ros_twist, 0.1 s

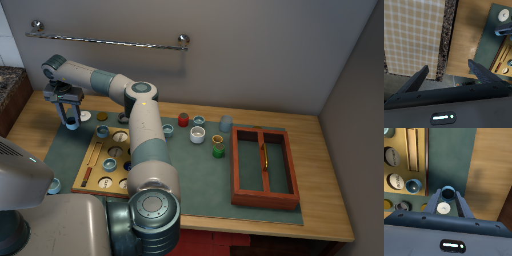R 730 -34 73, 0 -1 -100, 38 92 0, 46. L 648 276 280, 0 0 -100, 0 -100 0, 128. Base. Camera -227 -185 1015, 64 -24 -73, -27 -96 8

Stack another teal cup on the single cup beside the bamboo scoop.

right_twist: {linear: {x: -0.092, y: -0.217, z: 0.074}, angular: {x: 0.00, y: 0.00, z: 0.00}}
right_gripper: {position: 0.036}
left_twist: {linear: {x: 0.000, y: 0.000, z: 0.000}, angular: {x: 0.00, y: 0.00, z: 0.00}}
left_gripper: {position: 0.128}
cmd_vel: {linear: {x: 0.000, y: 0.000}, angular: {z: 0.00}}
